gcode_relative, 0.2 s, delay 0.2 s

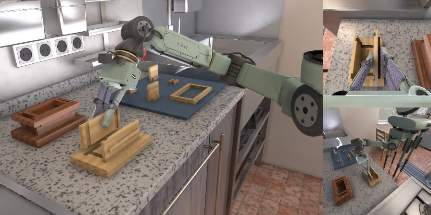R 689 179 83, 0 66 -75, 100 0 0, 15. Base. Camera 254 624 375, 47 -79 -40, -86 -51 -1

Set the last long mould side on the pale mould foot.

G91 G1 X0.0 Y0.0 Z0.0 A0.0 B0.0 C0.0 S0.0
